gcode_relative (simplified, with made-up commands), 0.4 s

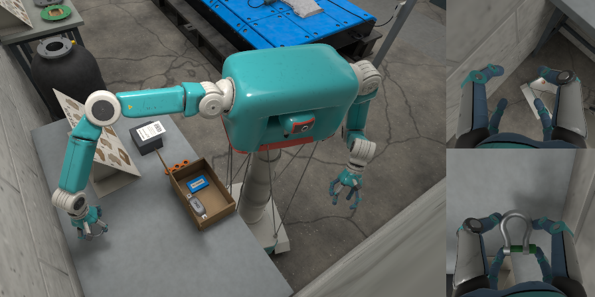R 212 -738 951, 0 0 -100, -47 -88 0, 75, tips 0 -47 123, 32 0 122, 0 42 123, -44 0 123. L 323 175 983, 43 -24 -87, 21 -91 36, 73, tips 0 43 123, 44 0 123, 0 -43 123, -43 0 123. Base. Camera 684 -425 1953, -57 18 -80, 24 97 5

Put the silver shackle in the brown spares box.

T1 G91 G1 X-0.2 Y0.3 Z3.0 A0.0 B0.0 C0.0 S60.6
T2 G91 G1 X0.0 Y0.0 Z0.0 A0.0 B0.0 C0.0 S73.2
